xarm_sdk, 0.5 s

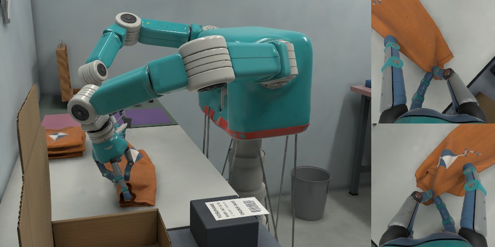R 424 -26 77, -33 16 -93, 94 6 -33, 0, tips 0 -6 124, 76 0 122, 0 7 122, -75 0 122. L 446 285 71, -34 -16 -93, -94 3 33, 0, tips 0 6 124, 85 0 118, 0 -7 123, -85 0 118. Base. Camera 522 1218 484, -23 -93 -28, -97 24 0
right.set_servo_cartesian([424.0, -26.3, 77.2, -160.7, -10.0, 90.3])
right.set_gripper_position(0)
right.move_thumb(0.0, -5.9, 123.8)
right.move_index(75.5, 0.0, 122.0)
right.move_middle(0.0, 7.2, 122.4)
right.move_ring(-74.8, 0.0, 122.0)
left.set_servo_cartesian([445.9, 284.9, 71.5, 160.2, -9.2, -88.6])
left.set_gripper_position(0)
left.move_thumb(0.0, 5.7, 124.5)
left.move_index(84.6, 0.0, 117.8)
left.move_middle(0.0, -7.4, 123.0)
left.move_ring(-84.5, 0.0, 117.8)
base.move(0.0, 0.0, 0.0)

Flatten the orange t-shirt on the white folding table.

right.set_servo_cartesian([453.6, -25.0, 54.1, -161.4, -8.7, 90.4])
right.set_gripper_position(1)
right.move_thumb(0.0, 23.4, 99.6)
right.move_index(75.9, 0.0, 121.7)
right.move_middle(0.0, -28.6, 89.0)
right.move_ring(-75.4, 0.0, 121.9)
left.set_servo_cartesian([471.7, 285.8, 52.3, 161.4, -8.1, -90.0])
left.move_thumb(0.0, -24.6, 99.2)
left.move_index(85.0, 0.0, 117.1)
left.move_middle(0.0, 30.1, 88.2)
left.move_ring(-85.4, 0.0, 117.3)
